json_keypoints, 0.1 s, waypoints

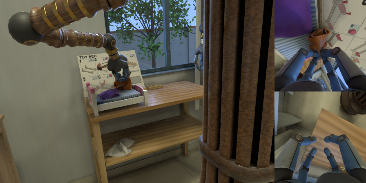R 635 -437 910, 0 0 -100, 37 93 0, 44, tips 0 -32 179, 32 0 179, 0 32 179, -31 0 179. L 685 173 924, 46 -36 -81, 75 64 14, 8, tips 0 13 178, 10 -7 174, -1 -15 180, -9 3 180. Base. Camera -446 514 1144, 90 -34 -26, -37 -92 -8
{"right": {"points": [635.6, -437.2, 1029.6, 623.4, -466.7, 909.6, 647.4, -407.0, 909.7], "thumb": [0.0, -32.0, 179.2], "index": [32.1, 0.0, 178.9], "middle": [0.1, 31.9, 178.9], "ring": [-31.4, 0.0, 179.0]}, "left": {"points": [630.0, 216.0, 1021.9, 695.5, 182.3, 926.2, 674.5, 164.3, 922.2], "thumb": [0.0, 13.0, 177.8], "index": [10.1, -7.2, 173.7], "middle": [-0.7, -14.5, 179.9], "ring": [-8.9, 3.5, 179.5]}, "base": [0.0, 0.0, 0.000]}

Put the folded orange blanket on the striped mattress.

{"right": {"points": [635.6, -437.4, 1029.0, 623.4, -466.8, 908.9, 647.3, -407.3, 909.0], "thumb": [0.0, -32.4, 178.8], "index": [33.0, 0.5, 179.1], "middle": [0.2, 32.2, 179.1], "ring": [-31.3, 0.0, 178.6]}, "left": {"points": [618.5, 216.1, 1013.5, 681.0, 180.0, 917.1, 665.9, 167.1, 914.2], "thumb": [0.0, -6.2, 166.4], "index": [-8.1, 0.4, 161.0], "middle": [-0.1, 17.1, 158.5], "ring": [21.5, -0.2, 157.1]}, "base": [0.3, 0.0, 0.000]}
